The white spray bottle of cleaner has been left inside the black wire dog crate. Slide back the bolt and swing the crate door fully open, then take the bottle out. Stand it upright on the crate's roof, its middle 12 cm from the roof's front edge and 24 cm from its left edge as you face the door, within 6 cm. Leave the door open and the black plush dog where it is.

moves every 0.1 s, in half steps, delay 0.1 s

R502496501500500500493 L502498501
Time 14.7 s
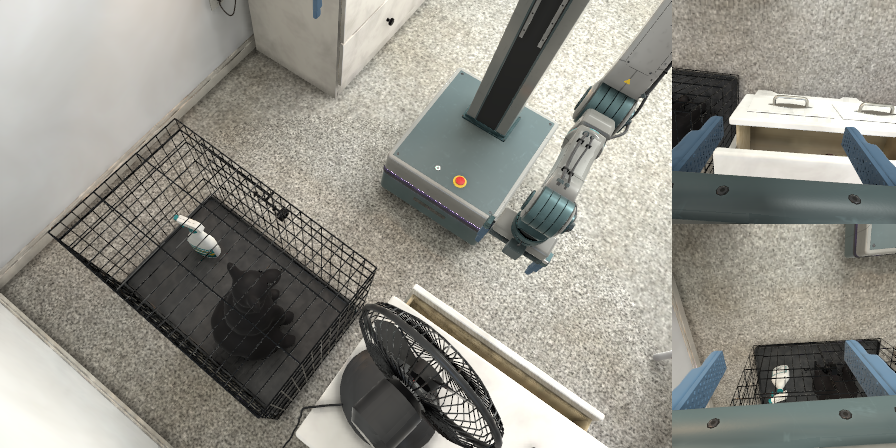C567 R486731501500600500580500440110e507634579 L599739334500600500580500440110e652706404

R499502485497500503500 L508492503497500501500
R495510460491500507481 L518482504494500504500
R488522426483500513500 L529468508488500509500
R482532394477502517480 L541456510485500514500
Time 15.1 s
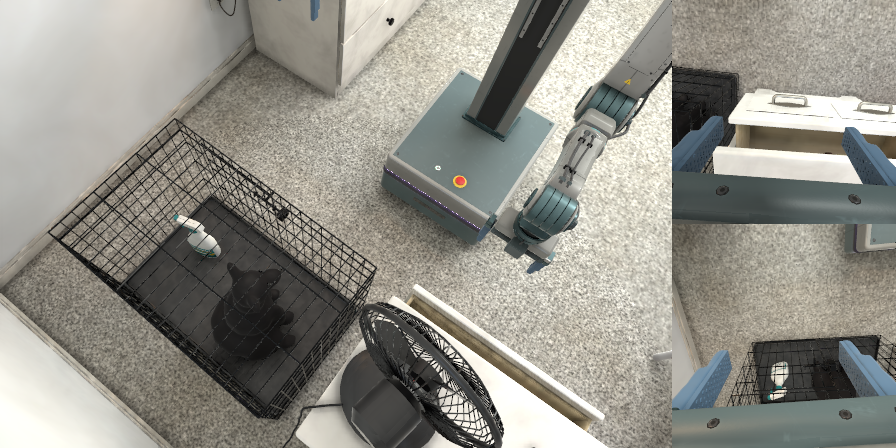C567 R485732498498600498580500440091e510640579 L600738335499600498580500440110e652706405

R480540370474502520500 L550448513482500515500
R478542357473502522488 L557440513480500516500
R476544352471502524500 L561436515477500517500
R474542351470502525488 L562434515476500519500
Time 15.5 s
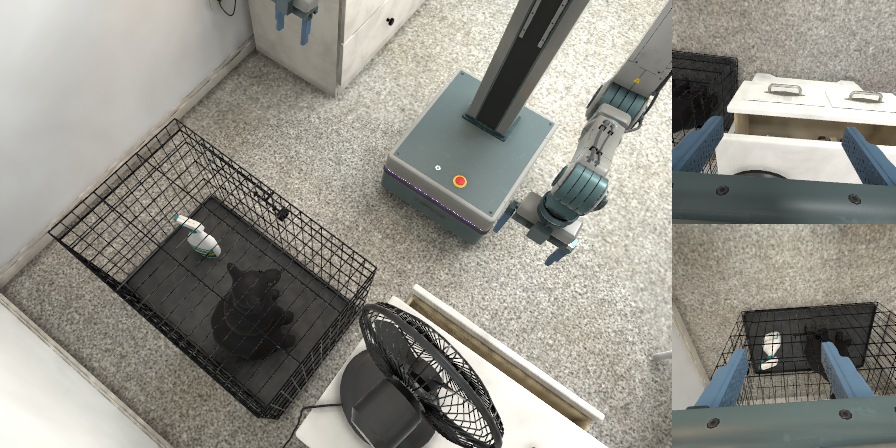C567 R482738479488598484579500439068e524674571 L607730337491599488580500440110e661710408

R473542353470502525500 L562432517476500519500
R475542354470502525489 L564432518476500519500
R474542355470500525500 L560436517477500517500
R476540358471500524494 L555442513480500516500
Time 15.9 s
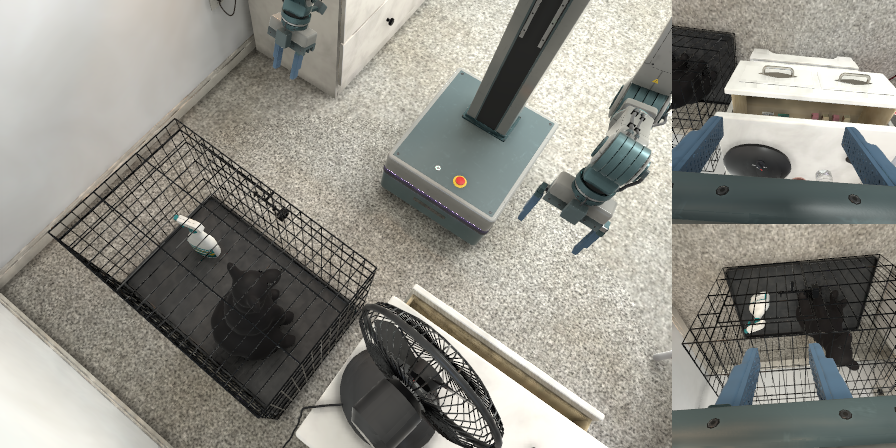C567 R477745456476592469579500438045e537696552 L616719339481595475580500440110e676712411

R478536374473500522500 L545450511483500513500
R483528397479502518500 L537458509486500510500
R489520428485502514500 L525470509491500507500
L515482505
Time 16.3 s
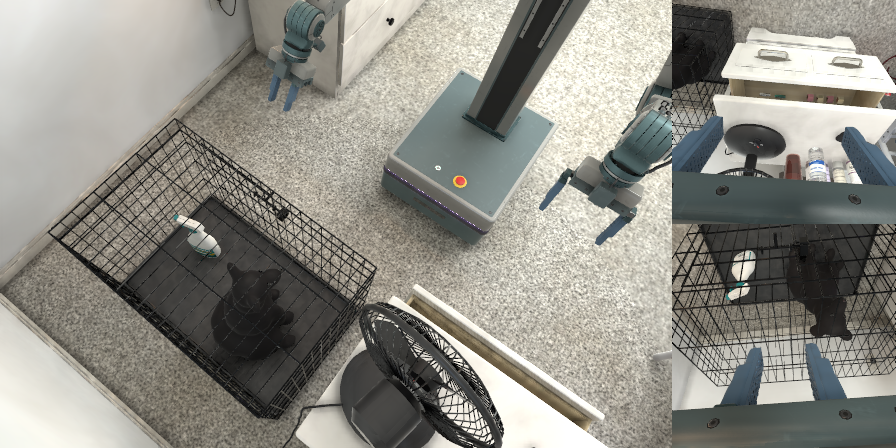C567 R474751436467584457579500438039e546707534 L623712341475591466580500440110e691711412

R497502484
hold
hold
hold
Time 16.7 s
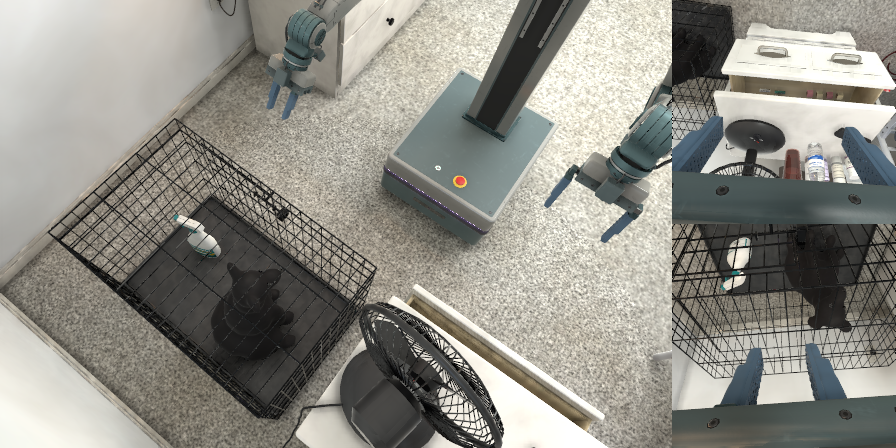C567 R473752433464582455578500438039e548708529 L625710341473590465580500440110e695711411

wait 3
R501496503 L501496503
hold
R501496503
hold
hold
R501498503
R501502503 L502502501
R501508503e500512500 L504508501e500512500
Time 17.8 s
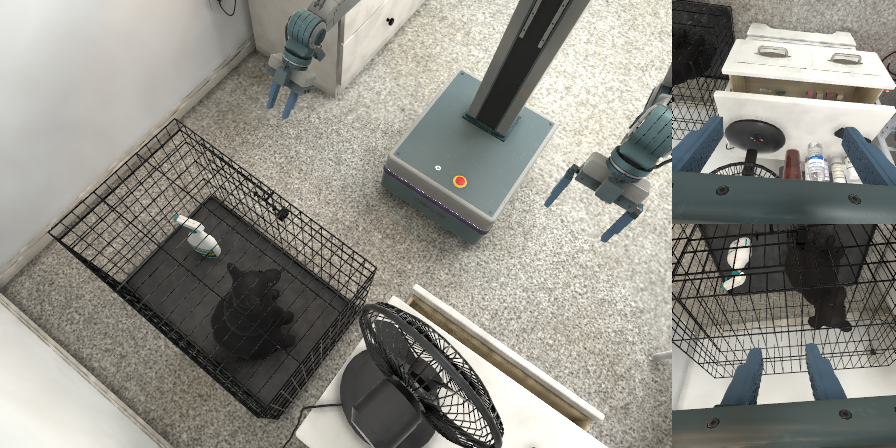C567 R473752433464582455578500438039e548708530 L625710341473590465580500440110e695711411

R502518501e498522499 L504520501e500522500
R502530501e498534499 L502530501e498534499
R502538501e498544499 L502540501e498544499
R500548500e499552497 L500548500e497552501
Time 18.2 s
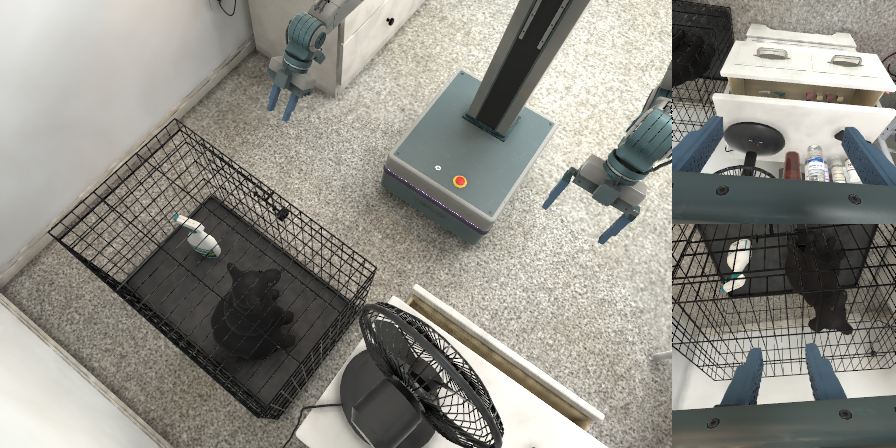C567 R473755433464582455578500438039e548711530 L625714341474590465580500440110e695713411

R500556500e501556498 L501558503e499558504
R500566500e501560496 L501566503e499560508
R502566501e503560497 L501566503e500560506
R502564501e503560497 L502564501e500560506
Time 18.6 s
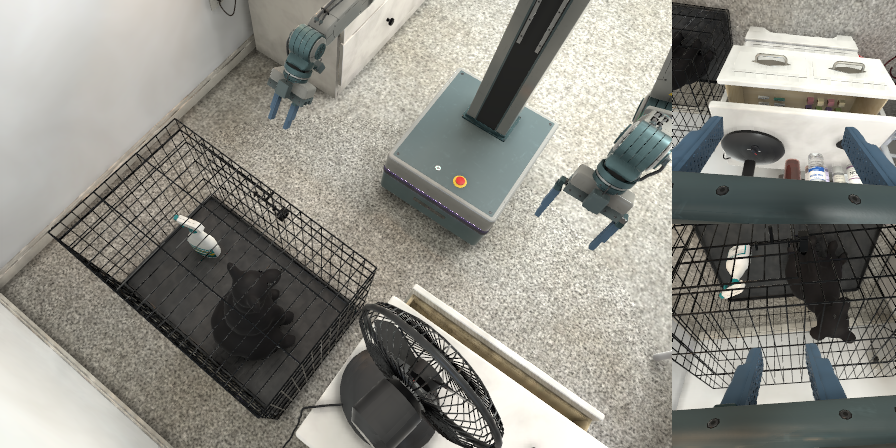C567 R473765433464582455578500438039e548719530 L625723341474590465580500440110e695721412

R502558501e501558498 L502558501e499558502
R502552501e500556500 L502554501e498558499
R502552501e498556499 L502552501e498558499
R502554501e498556499 L502554501e498558499
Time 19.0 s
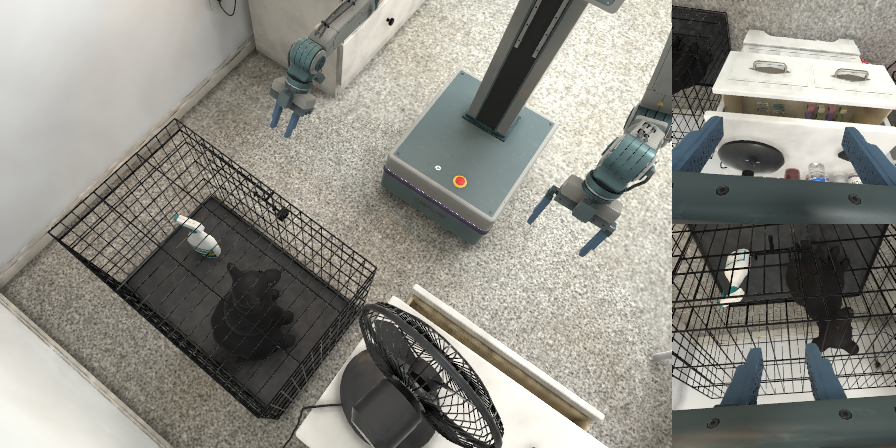C567 R473774433464582455578500438039e548728529 L625733341473590465580500440110e695731412

R500554500e498558499 L502554501e498558499
R500556500e498558499 L502556501e497558501
R500554500e498558499 L501554503e497558501
R501552503e498558499 L501554503e498558499
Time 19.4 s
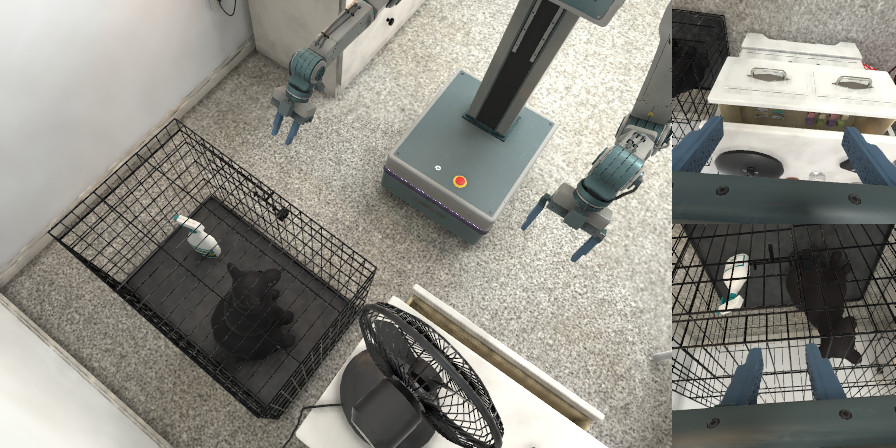C567 R473783433464582455578500438039e548737529 L625742341474590465580500440110e695740412

R502554501e500558500 L501556503e497558501
R502554501e500558500 L502556501e498558499
R502554501e500558500 L502554501e498558499
R500556500e500558500 L502556501e497558501
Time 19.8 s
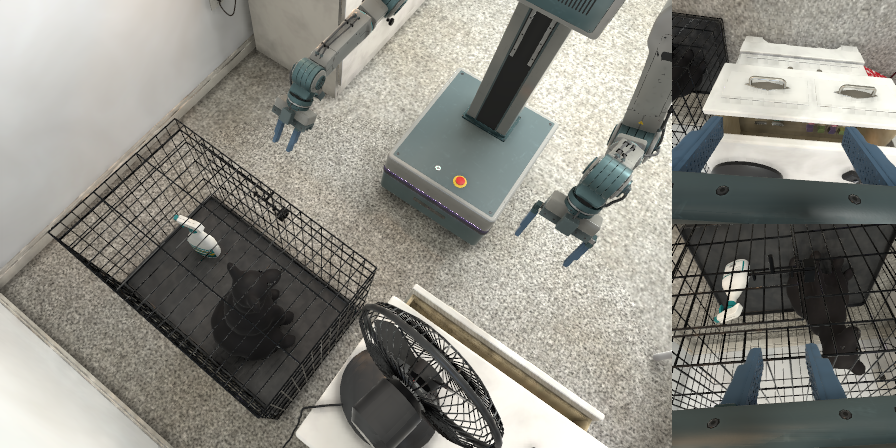C567 R473792433464582455578500438039e548746530 L625751341474590465580500440110e695749412

R500554500e498558499 L500554500e497558501
R499554502e498556499 L500554500e498558499
R502554501e500558500 L500556500e497558501
R502554501e500558500 L502554501e498558499
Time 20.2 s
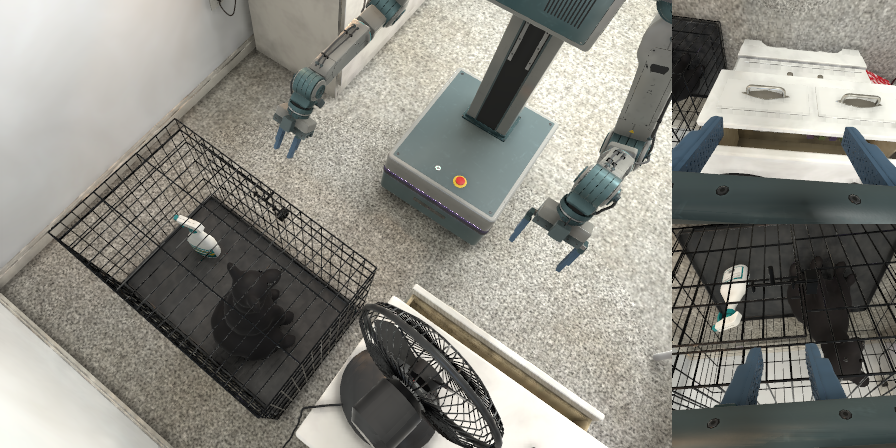C567 R473801433464582455578500438039e548755529 L625760341473590465580500440110e695758412

R502556501e500558500 L502556501e499558502
R500554500e498558499 L502552501e498558499
R500556500e500558500 L502556501e499558502
R500556500e500558500 L502556501e499558502
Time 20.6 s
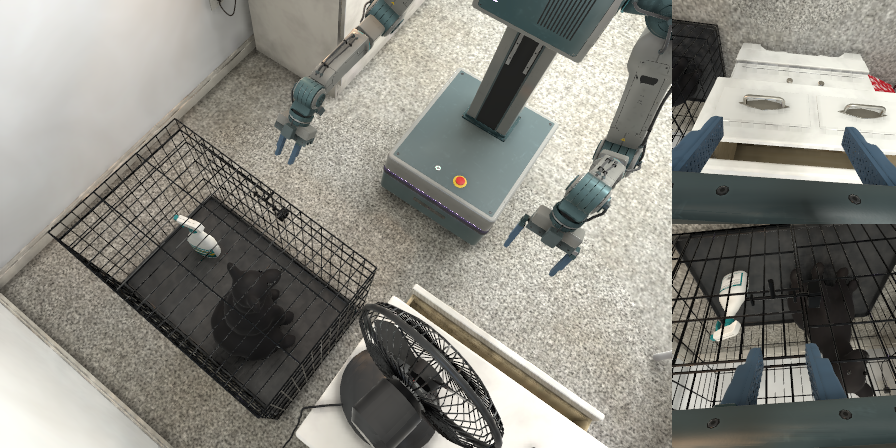C567 R473810433464582455578500438039e548764530 L625769341474590465580500440110e695766412

R502554501e500558500 L502556501e499558502
R502552501e500558500 L502554501e498558499
R502554501e500558500 L502556501e497558501
R499554502e498558499 L499554502e497558501
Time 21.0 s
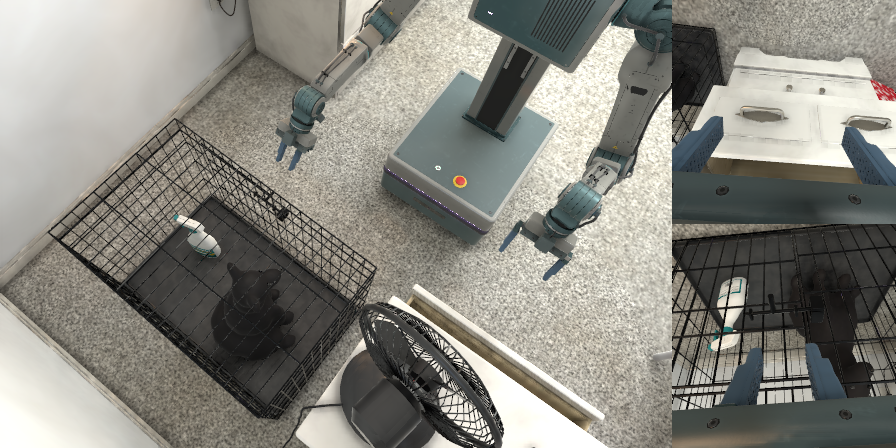C567 R473819433464582455578500438039e548773529 L625778341474590465580500440110e695775412

R499554502e498556499 L499554502e497558501
R500554500e498556499 L499552502e497558501
R500552500e500556500 L502552501e498556499
R502548501e498556499 L502548501e499556497
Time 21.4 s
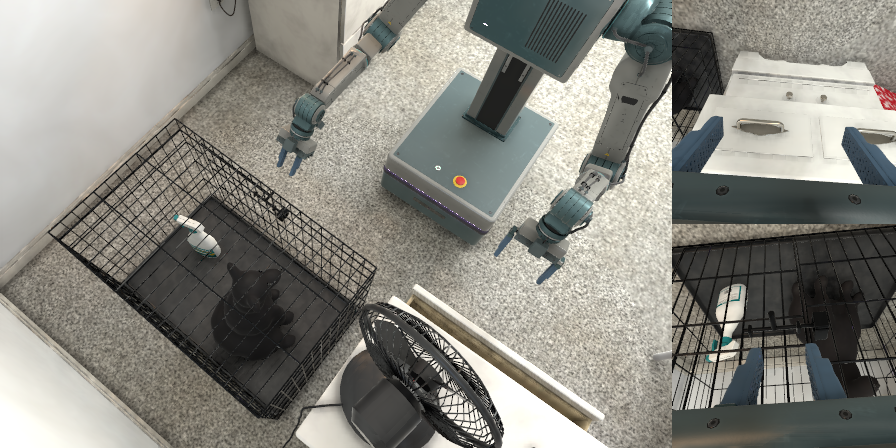C567 R473828433464582455578500438039e548782530 L625786341473590465580500440110e695784412

R502540501e497554503 L502542501e496554492
R502532501e497544503 L502532501e496544492
R500522500e497530501 L500522500e498532495
hold
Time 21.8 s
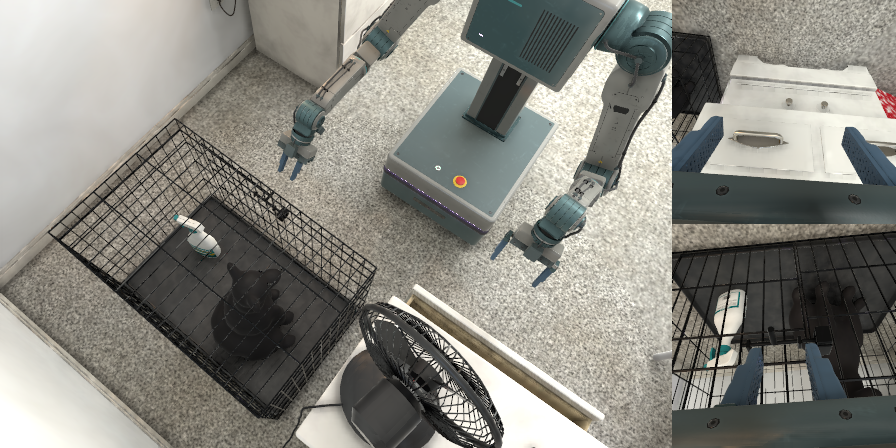C567 R474835433464582455578500438039e548790530 L625793341474590465580500440110e695793411

hold
hold
hold
R486512491
R471528481500500500497
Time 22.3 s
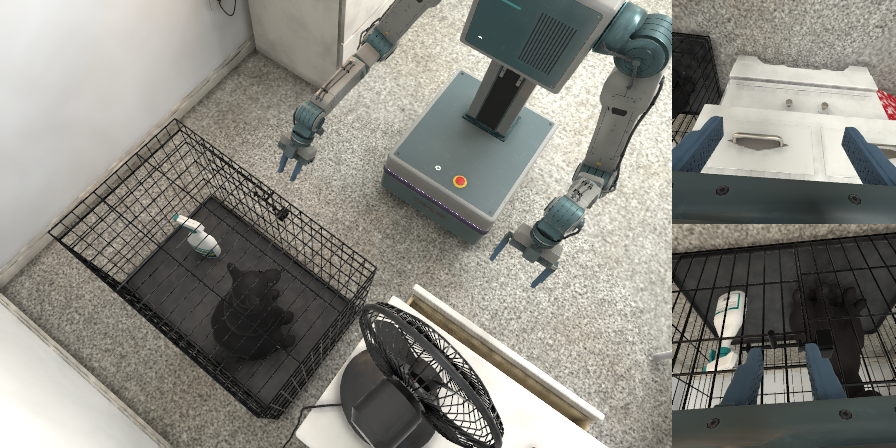C567 R473836433464582455578500438039e548792530 L625794341473590465580500440110e695795411

R452548466
R442560459
R446564456 L502498501
R454560461500500500497
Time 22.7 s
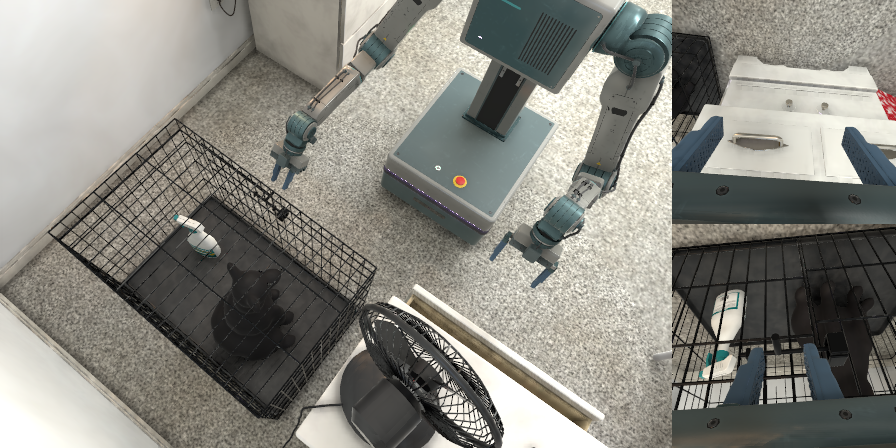C567 R466843428464582455578500438036e545792523 L625794341474590465580500440110e695795411

R467554467 L502498501
R476544472
R485530482
hold
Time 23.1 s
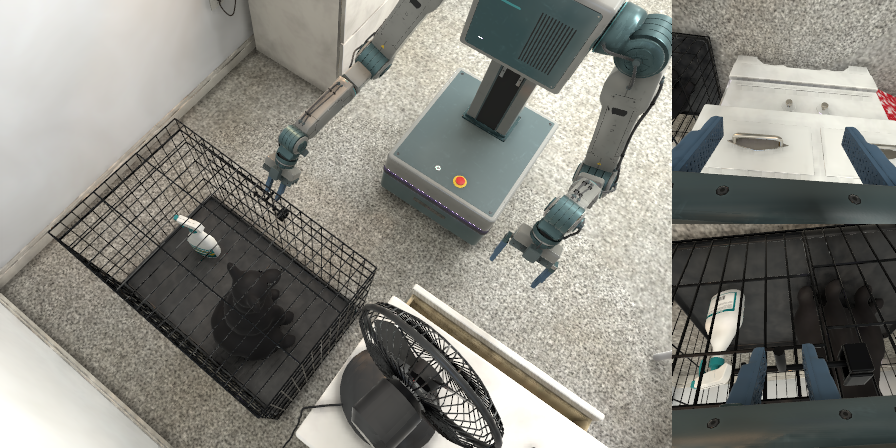C567 R461852423465582455579500438033e542792512 L625794341473590465580500440110e695795411

hold
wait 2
R500498500500500500467
hold
hold
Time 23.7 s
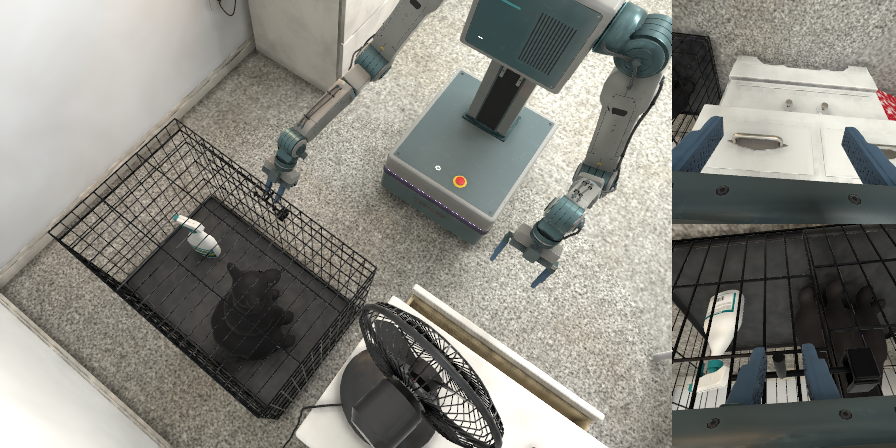C567 R460854422465582455578500438033e542792510 L625794341473590465580500440110e695795411

hold
hold
R507496498
R501496503
R492496510
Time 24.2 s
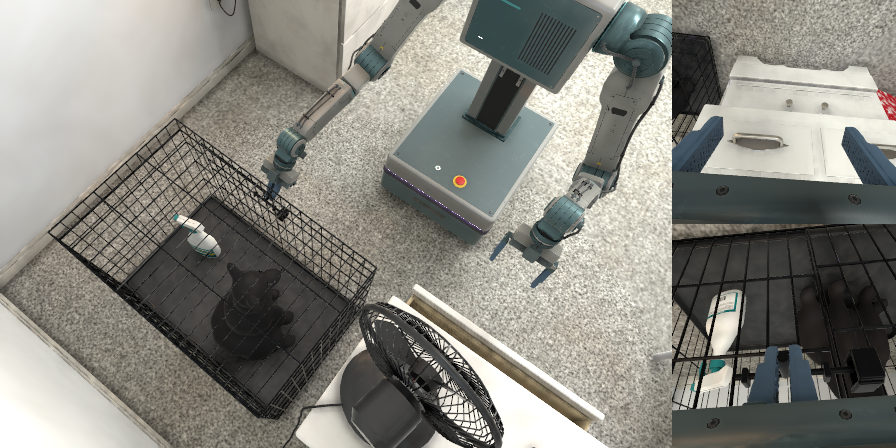C567 R459854422464582455578500438009e541791510 L625794341473590465580500440110e695795411

R481496517
R472496524
R462496529
R462496531 L499498502
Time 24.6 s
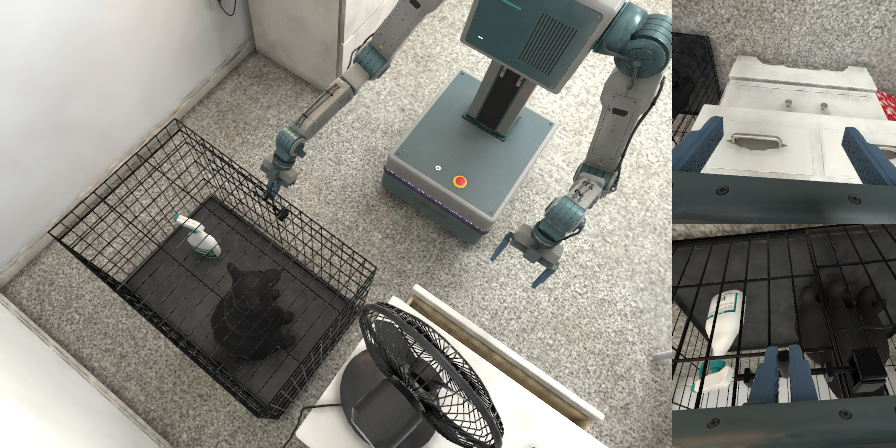C567 R458854423465582455579499438009e540791511 L625794341473590465580501440110e695795411

R465496526
hold
hold
R489496507
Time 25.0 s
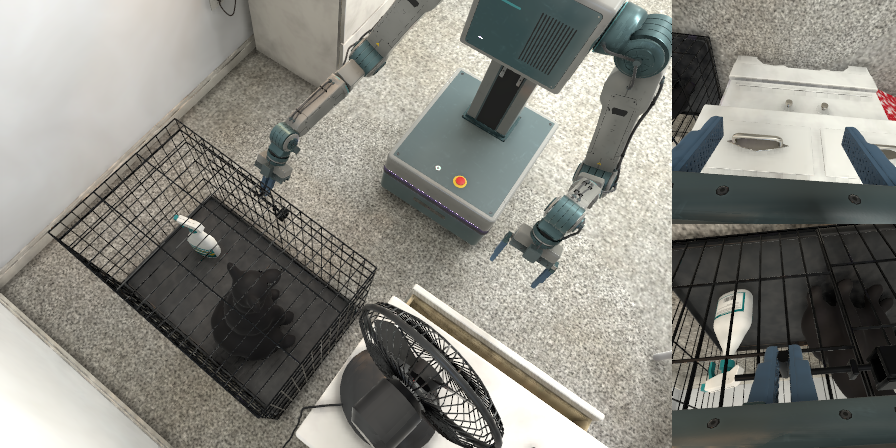C567 R454854427465582454579499438009e537789513 L625794341473590465580501440110e695795411

hold
hold
R494496506 L500498500
R500496513501496503500
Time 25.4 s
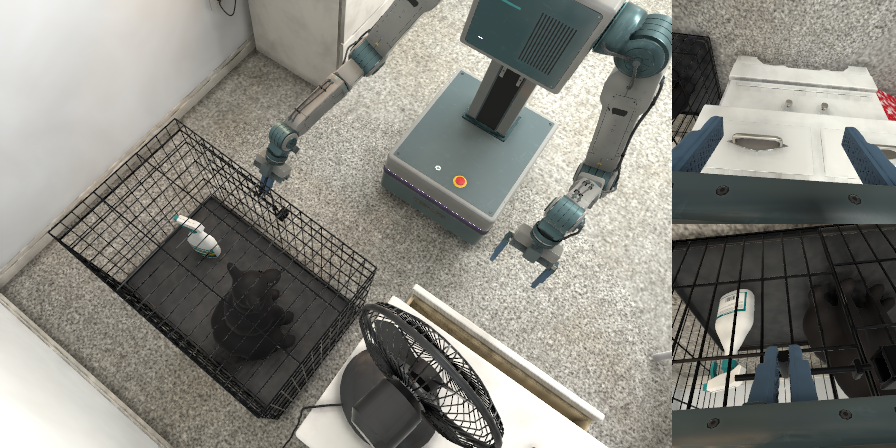C567 R453854427465582455579499438009e537789513 L625794341473590465580500440110e695795411

R511496523501488503500
R521496537501478503500
R526496552501470503500
R527496562499464502500
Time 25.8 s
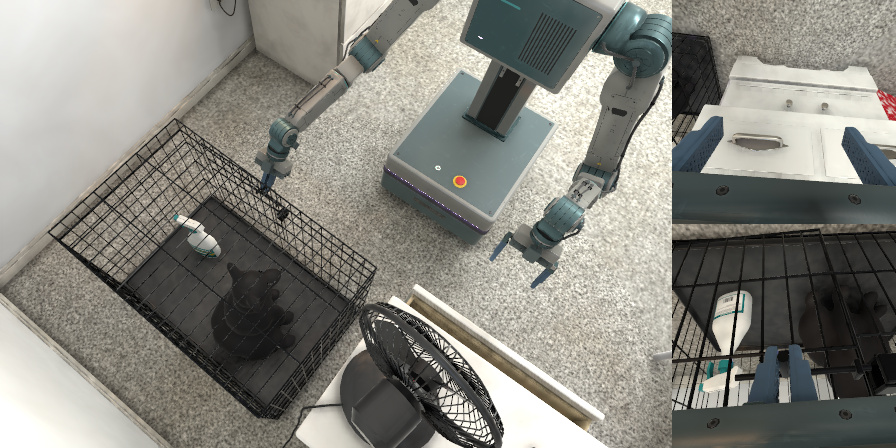C567 R455854431468582452583500444009e537789516 L625794341473590465580500440110e695795411

R525496568500462500500
R522496571500462500500 L501498503
R517496572500462500500
R512496568502464501519
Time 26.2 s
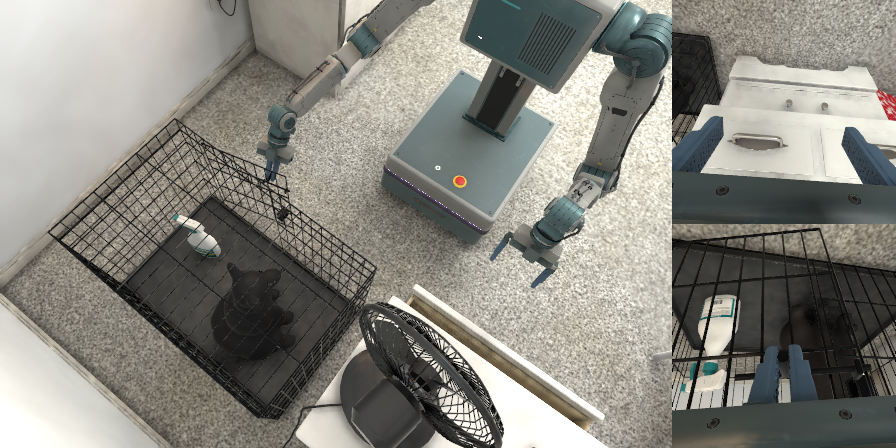C567 R459854441479582446593500462009e536787528 L625794341474590465580500440110e695795411

R509496560502468501500
R506496544502476501500
L503498499
hold
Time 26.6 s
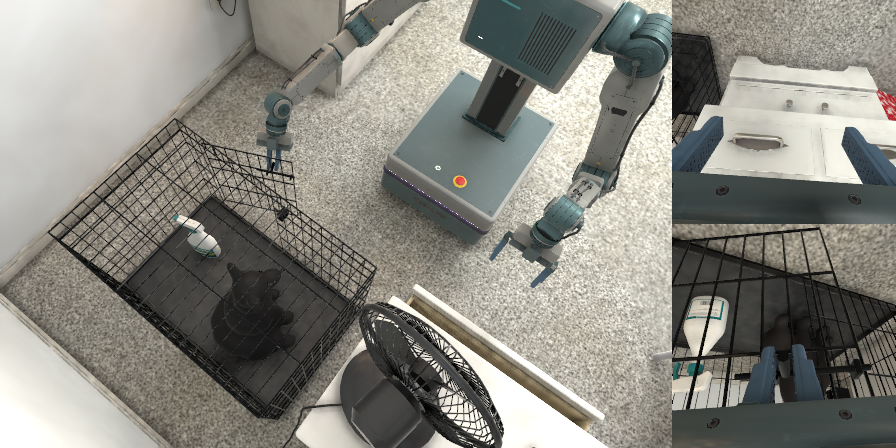C567 R460853450488582444598500479025e533784537 L625794341474590465580500440110e695795411

hold
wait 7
R501498498
hold
hold
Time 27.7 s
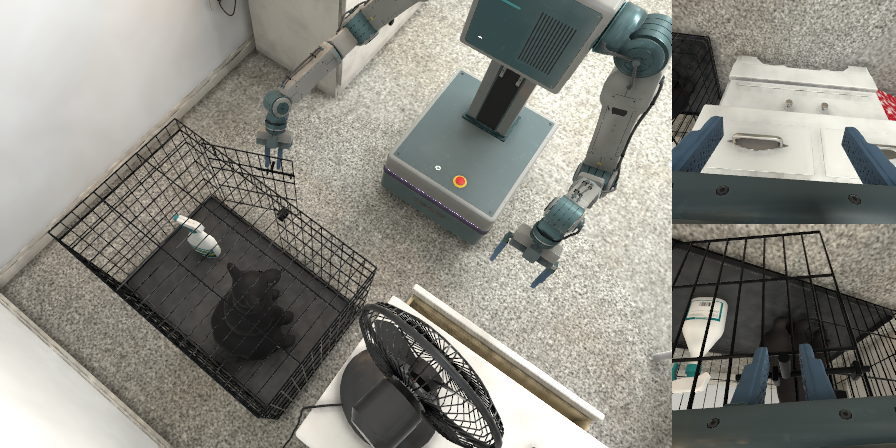C567 R460853451489582444598500480028e533783538 L625794341473590465580500440110e695795411

hold
R509474518500502500500
R520454534500508500494
R547444542497520501500
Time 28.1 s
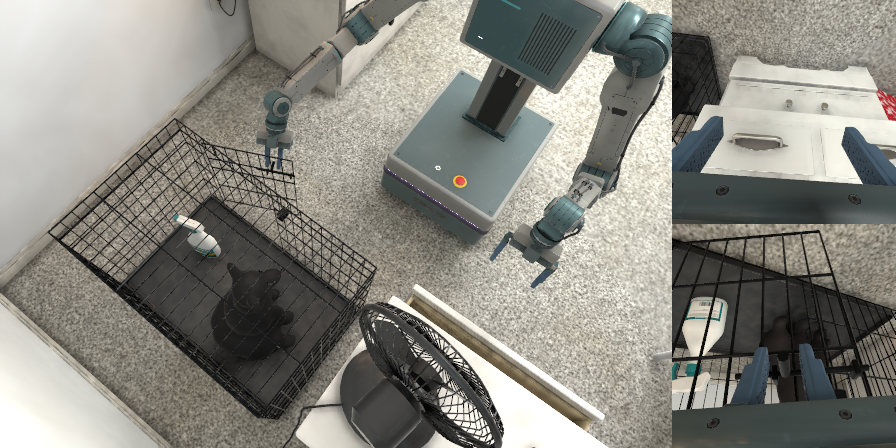C567 R461852451488582444598500480028e533783538 L625794341474590465580500440110e695795411

R577450533497530501486
R607478510495540502500
R624502486493546502495
R626522468490552503500 L500498500
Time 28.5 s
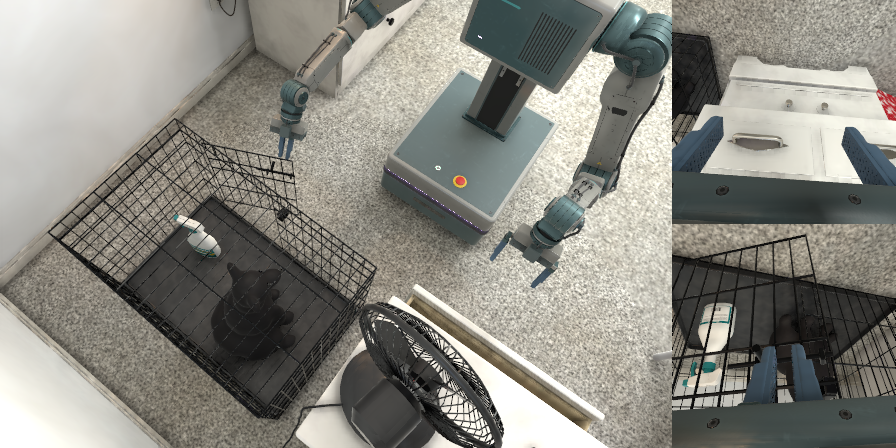C567 R473846456479581446593501464008e539781552 L625794341473590465580500440110e695795411

R617530456490552505500
R589536444488552509500
R560542436487552512500
R532546426486550516500
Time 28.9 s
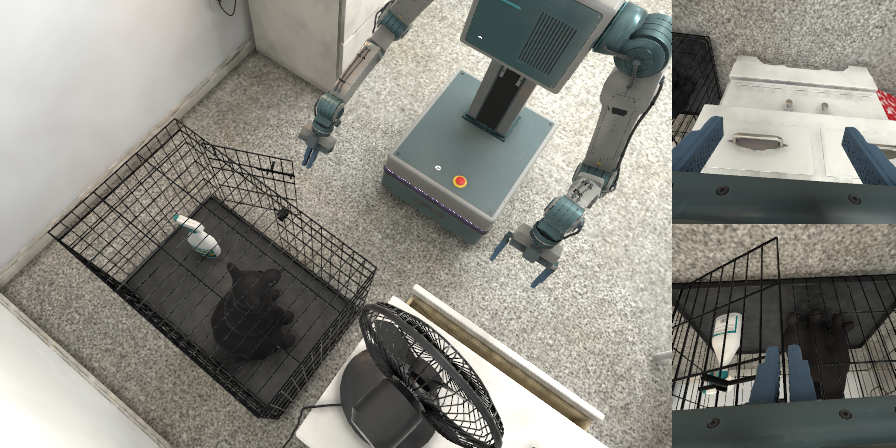C567 R490851449462578450580500440008e560790550 L625794341473590465580500440110e695795411

R517550421485548518492
R509552419485548520500
R503550418482546521500
R486546431484546522500
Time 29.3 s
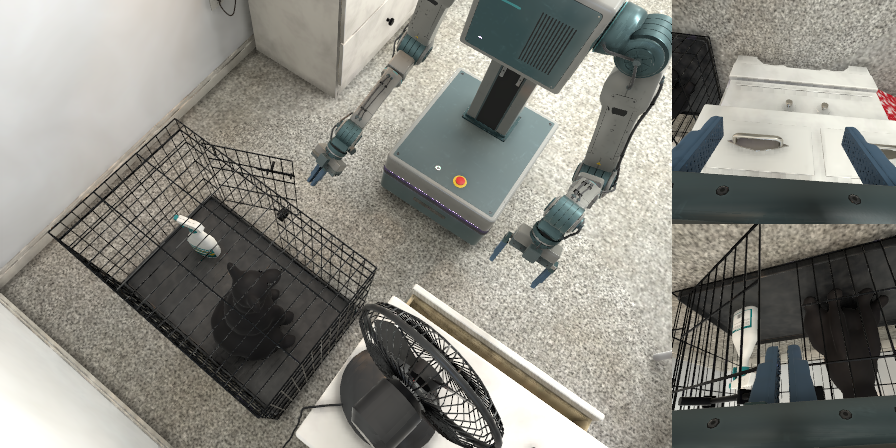C567 R492859439445571456563502423008e576798532 L625794341473590465580500440110e695795411

R465542450486546523500
R433534474488546523500
R408528497490546524500
R393522522489544526500
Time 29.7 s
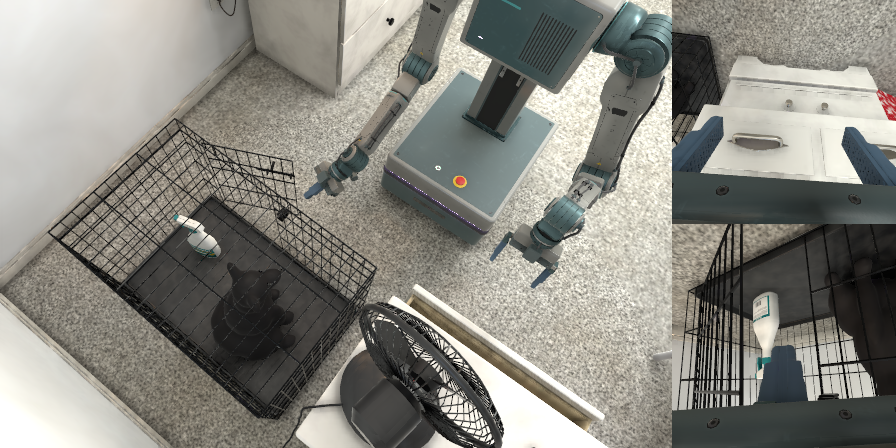C567 R486867429425559469539501408000e580800514 L625794341473590465580501440110e695795411

R393518545491542525500
R418512582493532521500
R448504613495520515500
R471500638496508511500
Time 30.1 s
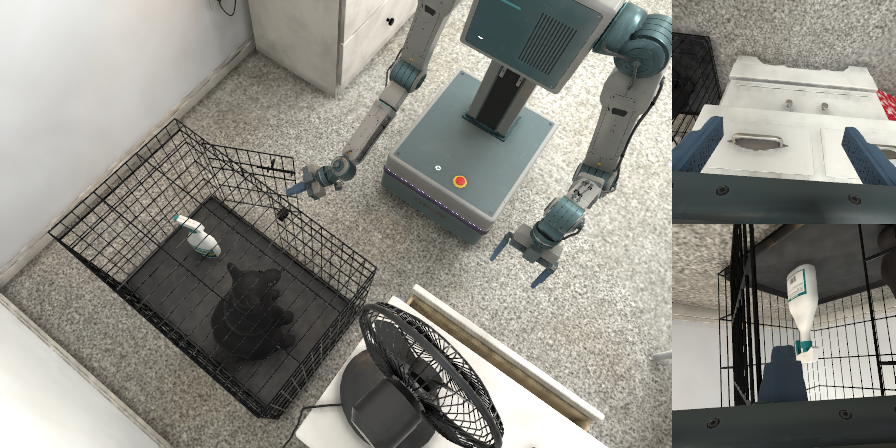C567 R471870437414548484519500402000e569799505 L625794341473590466580501440110e695795411

R475496650
R474496652499506504500
R468496652499510502500
R460498651500516500500
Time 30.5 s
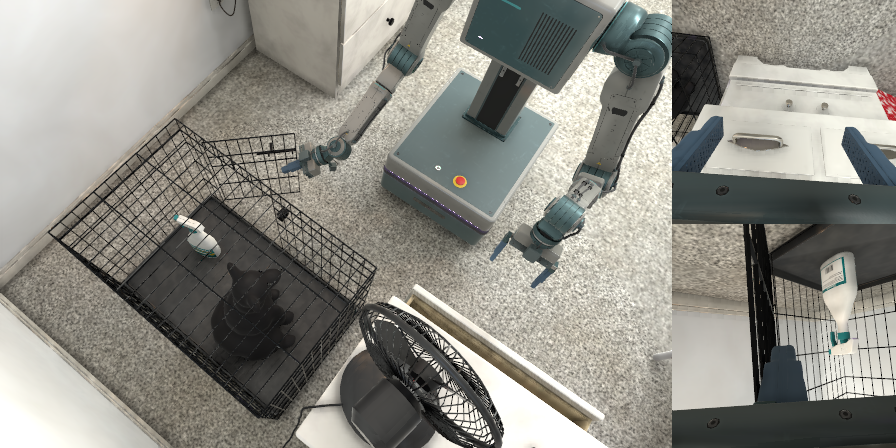C567 R467870460411544486515500401000e568799522 L625794341473590465580500440110e695795411

R448498647500520500500
R433498642500522500500
R421498635500524500500
R408498624502524501500
